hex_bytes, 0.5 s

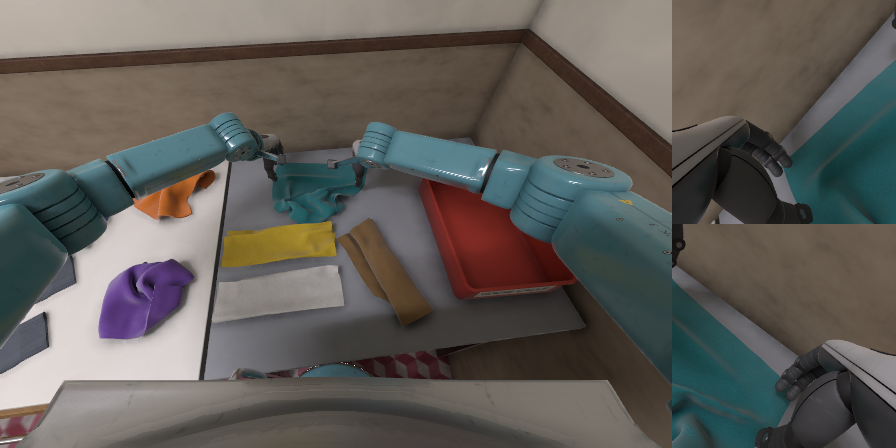R 58 514 489, -4 100 4, 2 -3 100, 44, tips 15 17 125, 22 76 126, 4 77 125. L -162 512 508, 4 100 3, -9 4 -99, 44, tips 15 -18 124, 21 -76 125, 4 -76 125. Base. Head 0 57. Camera 554, 0 84 54, 100 0 0

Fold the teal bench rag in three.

83D7C79187FD7FE8438AF8008008008008008007FF7F280188C88D9128037FD7C98B8800800800800800800800800800800800800800800
